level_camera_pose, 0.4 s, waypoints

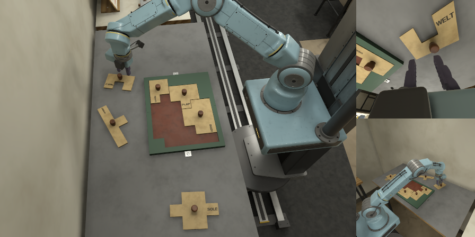R -208 854 749, 0 100 0, -89 0 45, 34. Base. Camera 921, 0 85 52, 100 0 0
R448714437500600500411500545034 B500500500

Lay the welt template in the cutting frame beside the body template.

R442717440500600500406500533034
